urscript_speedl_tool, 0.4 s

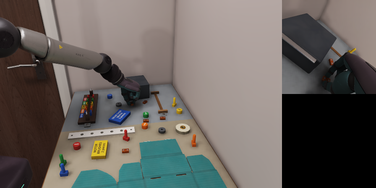R -57 462 840, -1 100 6, 94 -1 33, 1, tips 15 35 125, 16 58 125, 6 44 68, -9 40 60, -21 40 55. Base. Camera 483, -1 45 89, 100 3 0

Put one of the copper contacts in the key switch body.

speedl(in_tool([0.029, -0.035, -0.077, 0.02, 0.00, -0.52]), a=5)
rq_move(255)
set_thumb([0.000, 0.000, 0.000])
set_index([0.000, 0.000, 0.000])
set_middle([0.000, 0.000, -0.003])
set_ring([0.000, 0.004, -0.004])
set_little([0.001, 0.000, -0.002])
set_base([0.000, 0.000, 0.000])
